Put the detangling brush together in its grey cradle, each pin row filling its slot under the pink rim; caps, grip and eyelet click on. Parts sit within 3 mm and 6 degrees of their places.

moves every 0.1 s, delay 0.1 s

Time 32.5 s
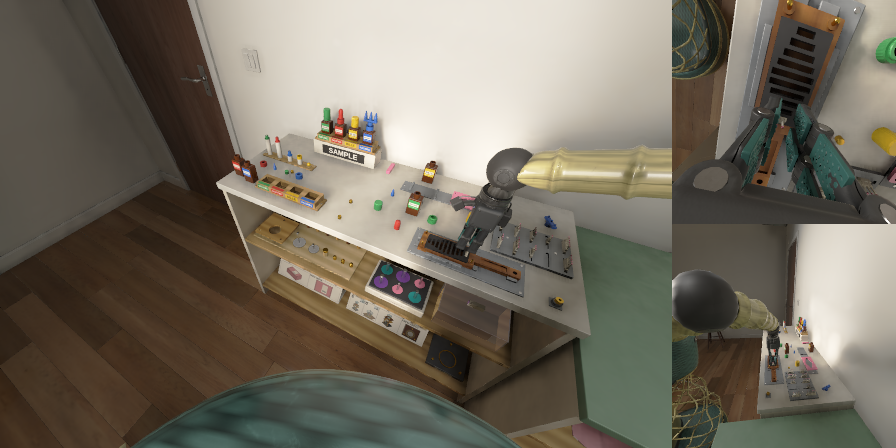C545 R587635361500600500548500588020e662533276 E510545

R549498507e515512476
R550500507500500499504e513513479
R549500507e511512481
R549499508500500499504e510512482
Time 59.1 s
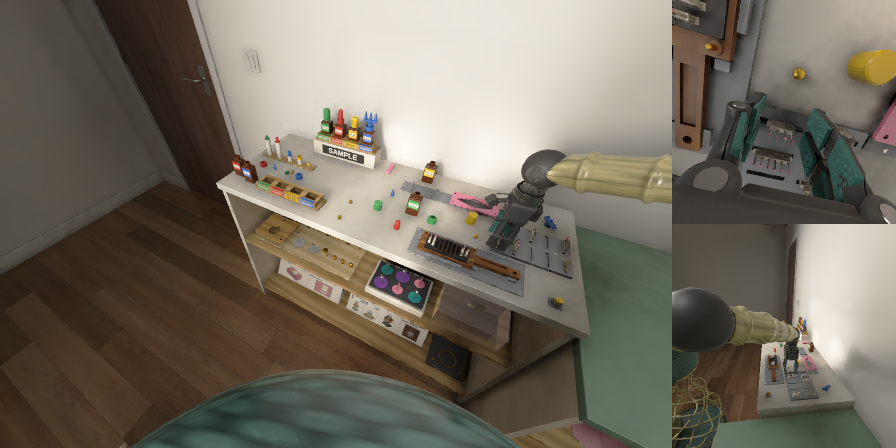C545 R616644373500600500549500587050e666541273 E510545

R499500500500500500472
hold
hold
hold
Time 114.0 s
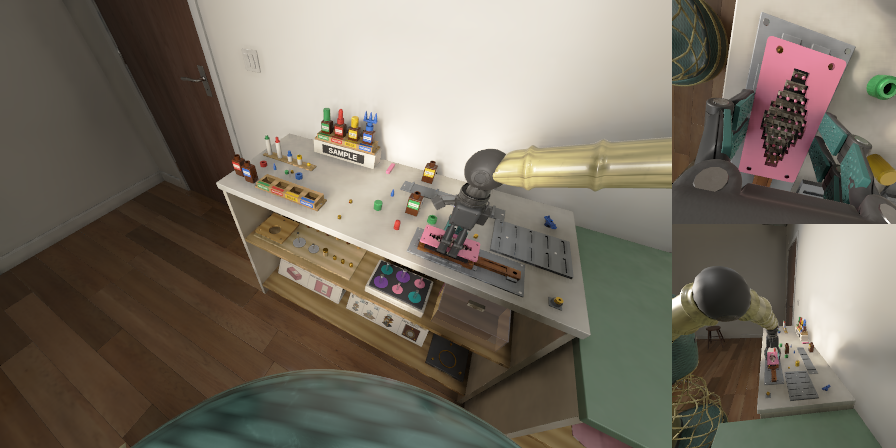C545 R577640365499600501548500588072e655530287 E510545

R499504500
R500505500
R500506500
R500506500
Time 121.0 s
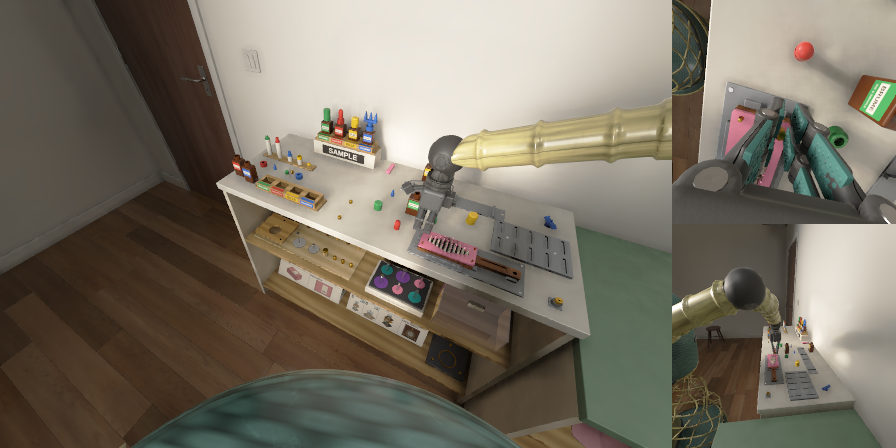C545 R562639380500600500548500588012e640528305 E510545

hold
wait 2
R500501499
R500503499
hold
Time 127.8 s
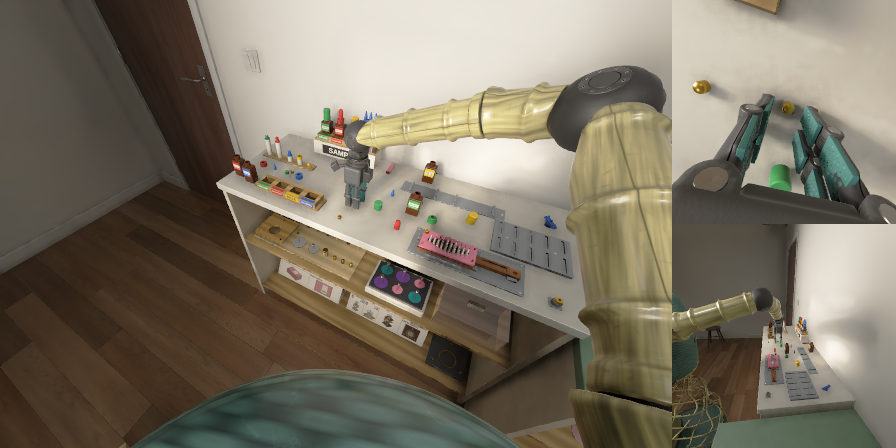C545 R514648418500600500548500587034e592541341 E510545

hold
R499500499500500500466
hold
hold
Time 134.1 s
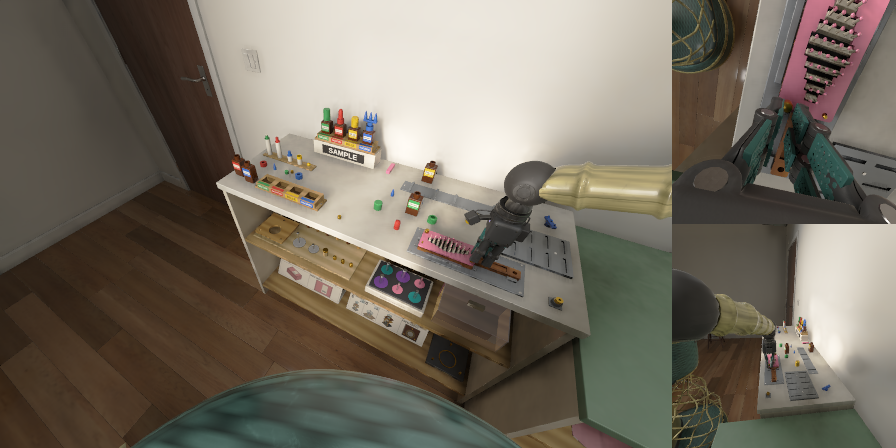C545 R592637350500600499548500588003e666534267 E510545

hold
R499502500
R499504500e501505502
R500508500
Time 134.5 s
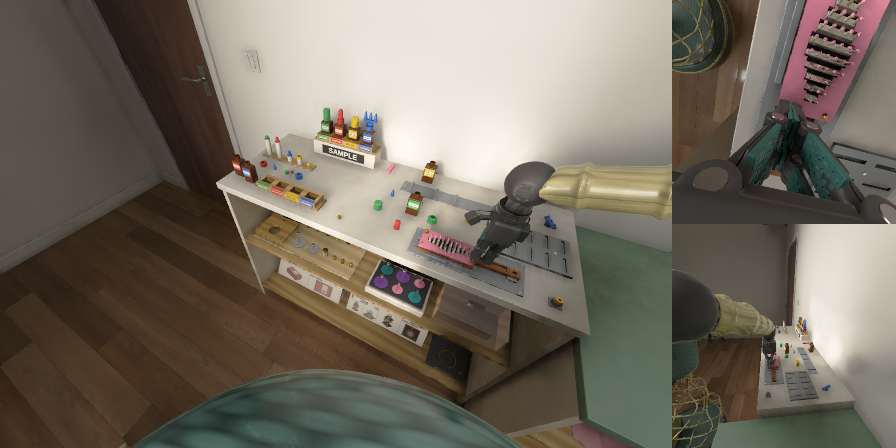C545 R592638350500600500548500588000e667534267 E510545

R500512500
R500516500
R501519500
hold
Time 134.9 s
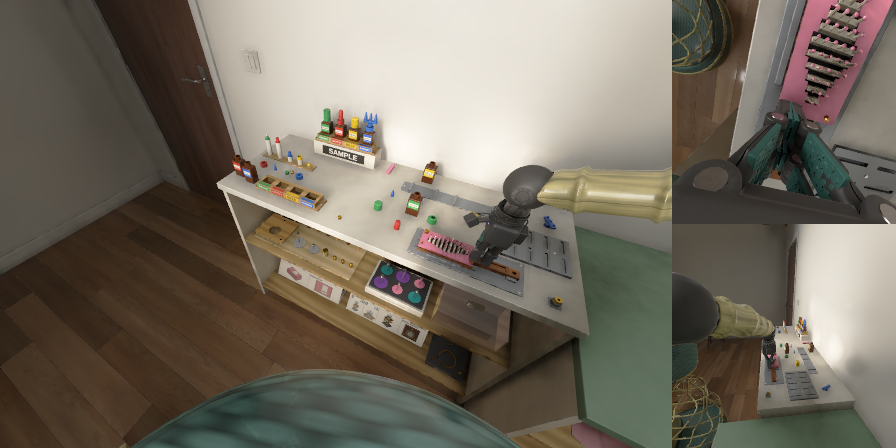C545 R592639350500600501548500588000e667536268 E510545

R500518500
hold
hold
R500509501
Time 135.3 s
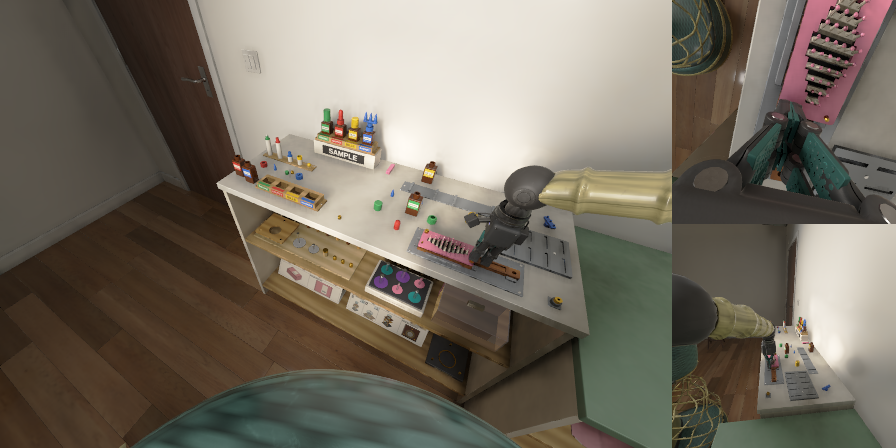C545 R592639350499600501548499588000e668536267 E510545

R499501501
R498495501
R495490502500500499506e497496503
R483487508e491491514
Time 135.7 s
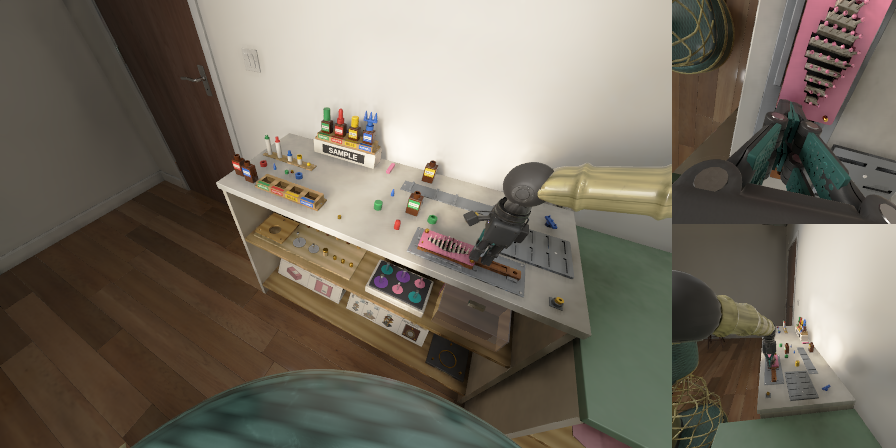C545 R592638350500600500548500588000e666534267 E510545

R470489516500500500508e481485530
R459492524e473482541
R453493526500500500507e468483546
R451494526e465485546
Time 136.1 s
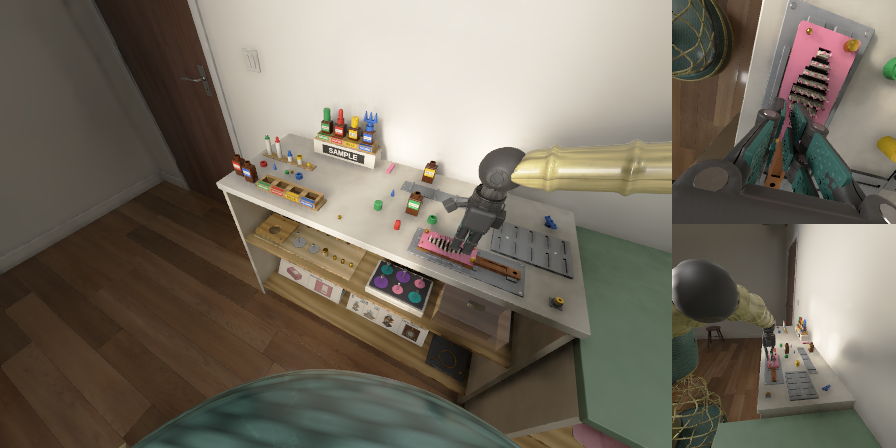C545 R578633358500600500548500588013e659529278 E510545

R451495526500500500507e463488545
R450498527e462491543
R450498527501501501506e461493541
R450499527e461496539
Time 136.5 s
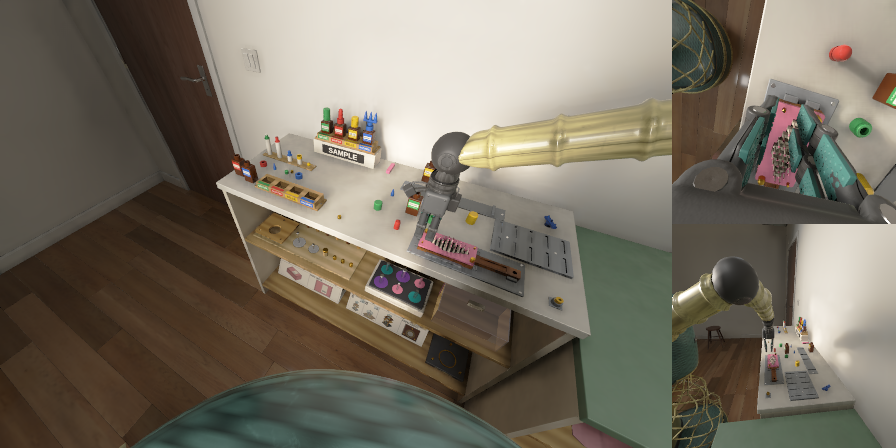C545 R556632369501600499548500588028e643523298 E510545

R451499527501500500503e460499538
R451501527e459501536
R452503527e460503533
R452504527e460505531
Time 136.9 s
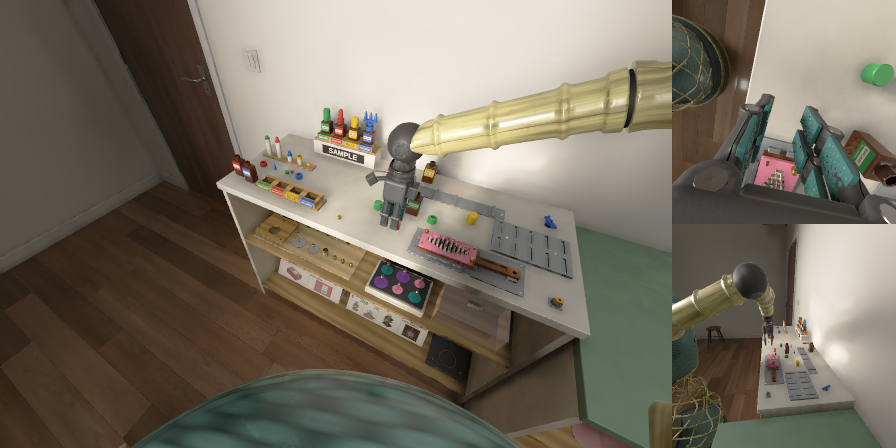C545 R534632381501600499548500588034e624522316 E510545

R452504527e458506530
R453504526e458507527
R457506524e461509524
R464507520e468510520
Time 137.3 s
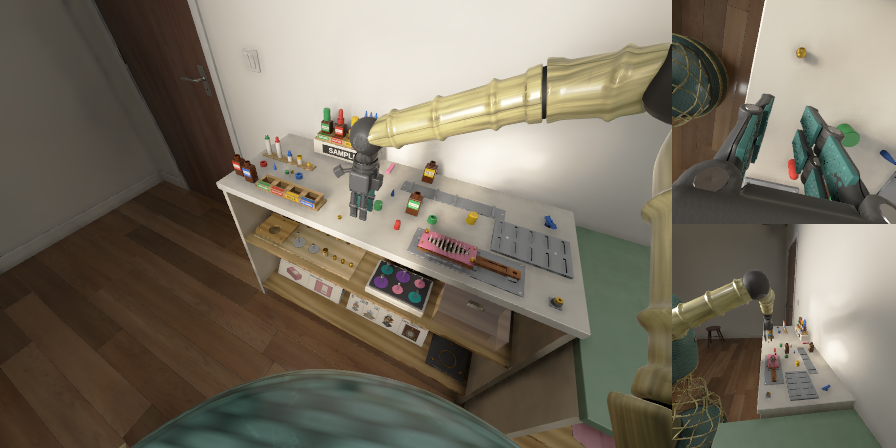C545 R514634392501600499548500588034e606525329 E510545

R473508516
R484508510
R492507505
R498504502
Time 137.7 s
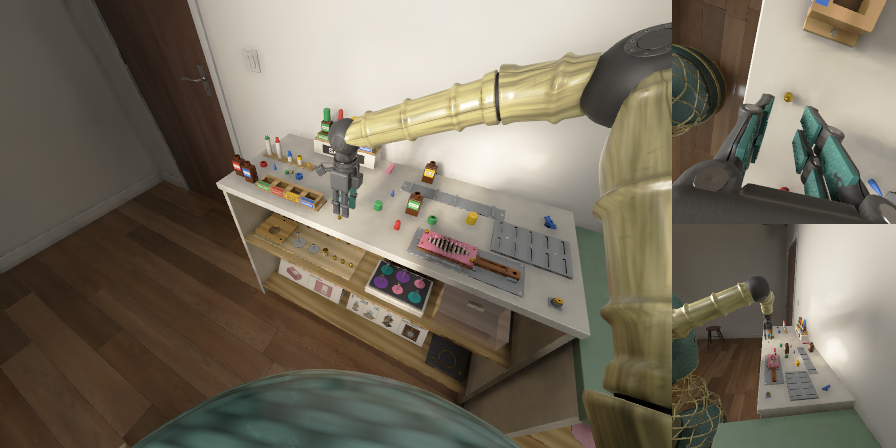C545 R503638398501600499548500588034e594529336 E510545

hold
hold
hold
R500504500
R501508500
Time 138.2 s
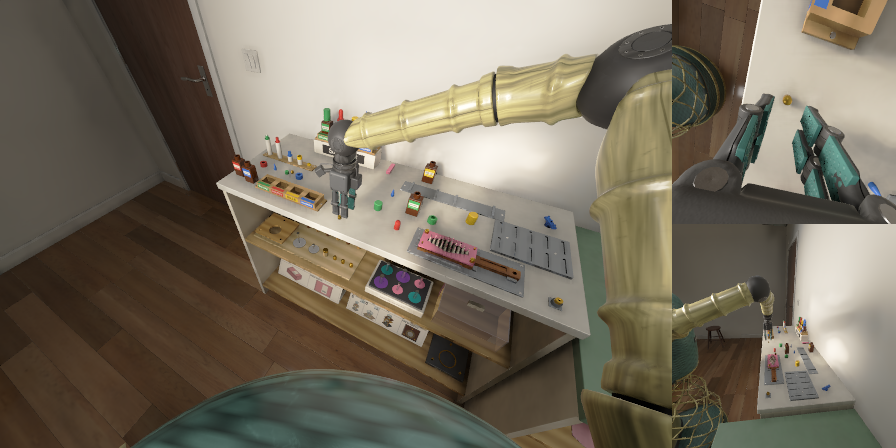C545 R503639399501600500548500588034e593529337 E510545

R501513500500501501500
R500516500
R500516499
R500513499e500509503
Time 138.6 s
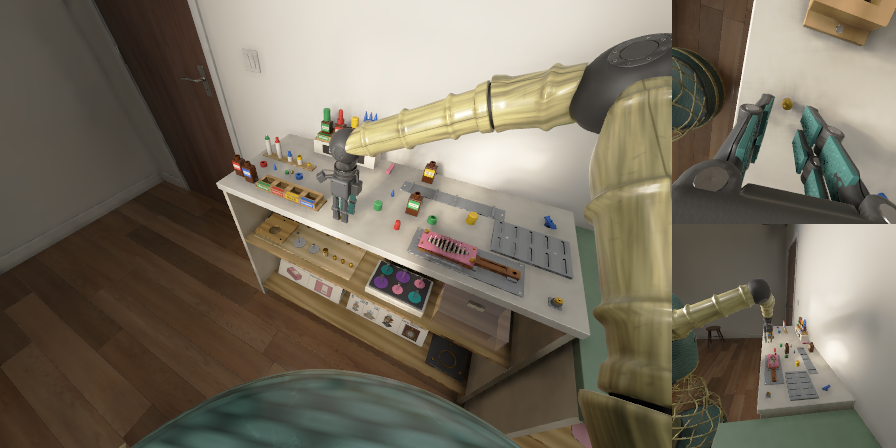C545 R503645398500600500549500587034e592532338 E510545

R500508500
R500505500
hold
hold
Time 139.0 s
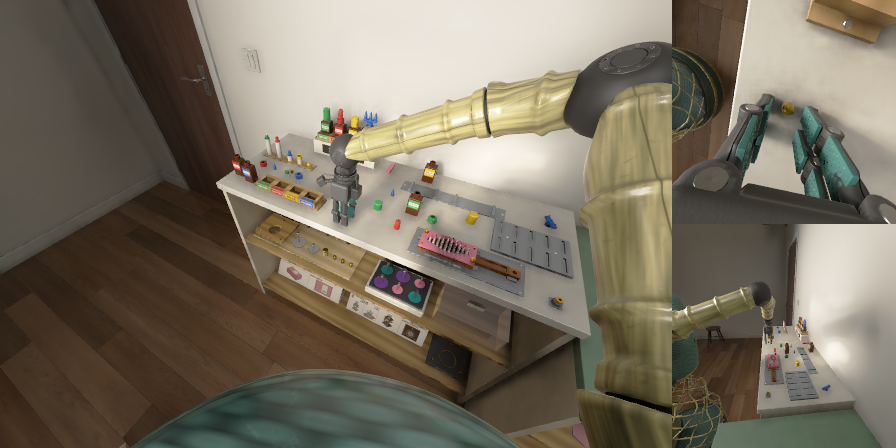C545 R503648398500600500549500587034e592534339 E510545

R500500500500500500466
hold
hold
hold
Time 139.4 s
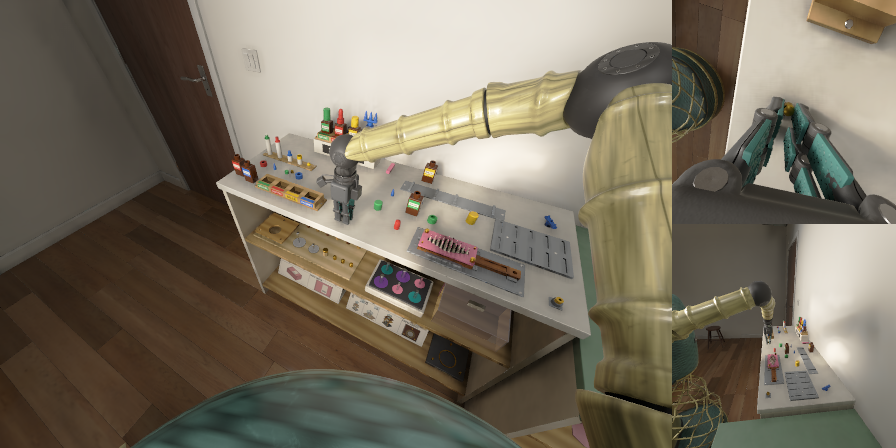C545 R503648398500600500549500587012e592534339 E510545

hold
hold
R500494500
R503487499
R512481494
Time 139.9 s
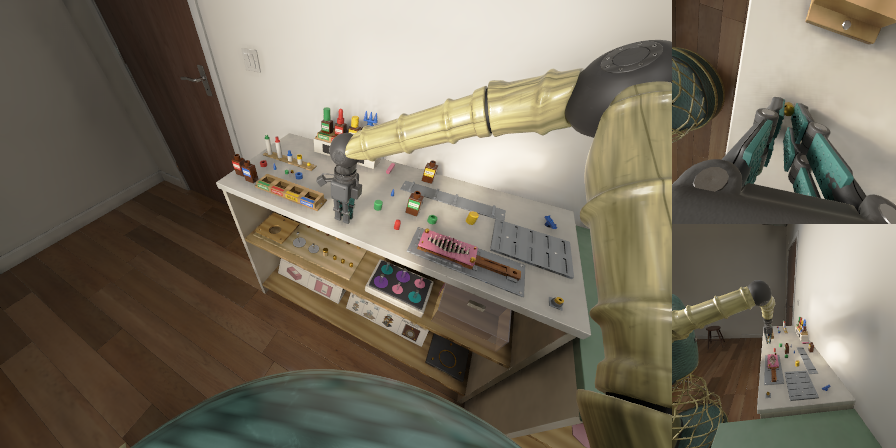C545 R503646398500600500549500587012e592533338 E510545

R524480489e525487485
R537483485e536489480
R546488481e542490476
R549491480e543492473
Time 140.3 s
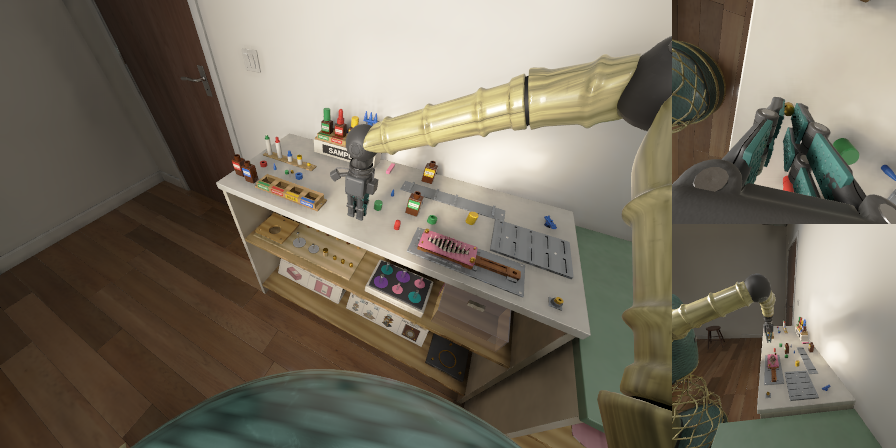C545 R516639393499600500549500587012e603528332 E510545

R550492479e541493472
R550494479e542495470
R551494479e541497468
R551495479e540499466
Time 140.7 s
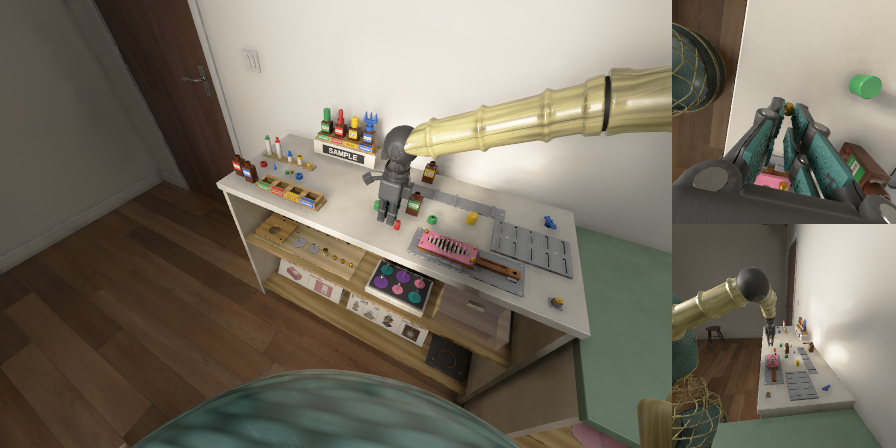C545 R538636384499600500549500587012e622525319 E510545

R550495479e539500465
R550495480e538502464
R550495480e537503462
R551495479e535505460
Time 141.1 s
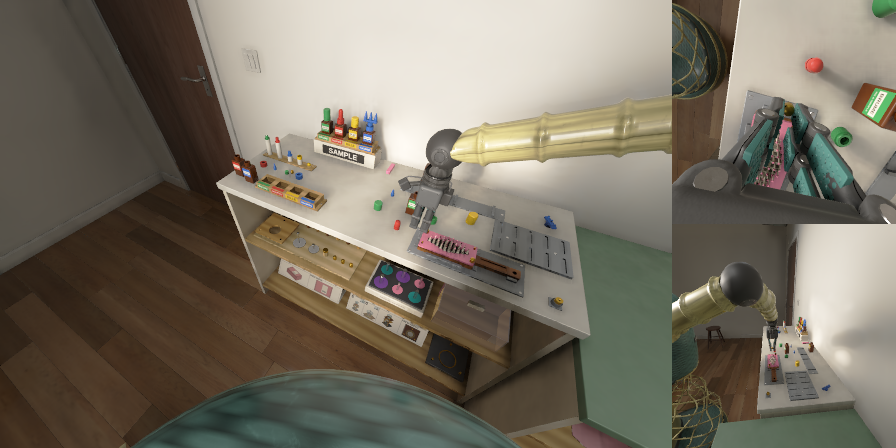C545 R560634375499600500549500587012e640525303 E510545

R550494479e534506458
R550494480e532508457
R550494480e530510456
R548497480e527512458
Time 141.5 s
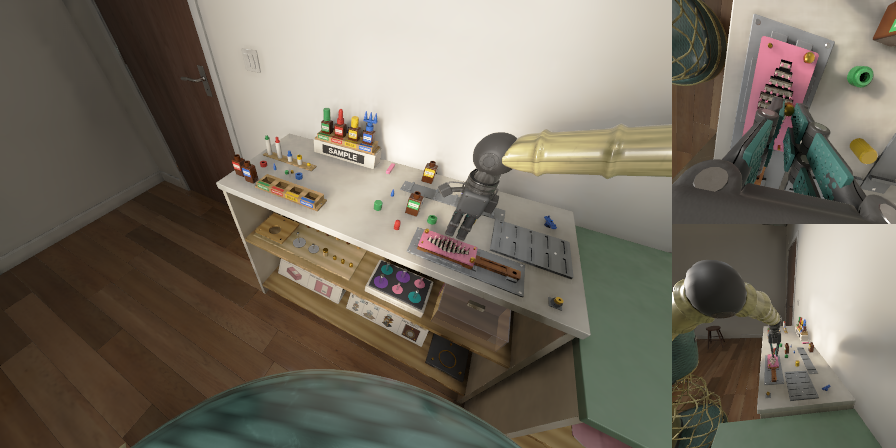C545 R582631366499600500549500587012e655528284 E510545

R543500482e524513462
R528509489e515512479
R513518496e506510496
R504519500
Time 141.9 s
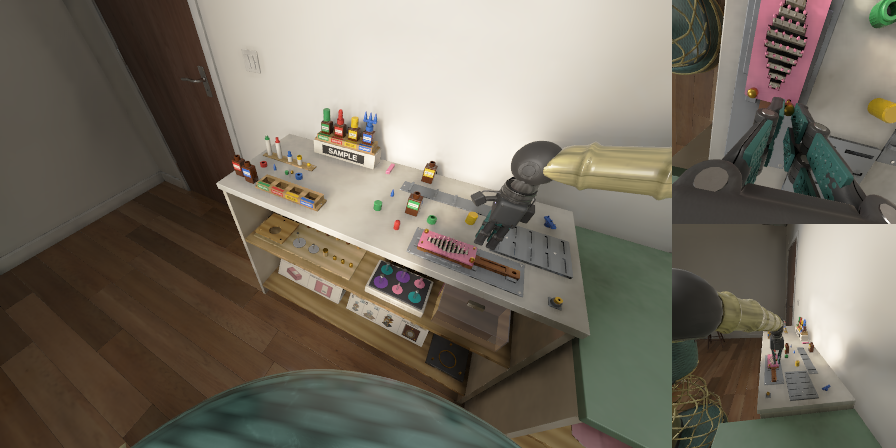C545 R598633360499600500549500587012e665534269 E510545

R500513500
hold
hold
hold
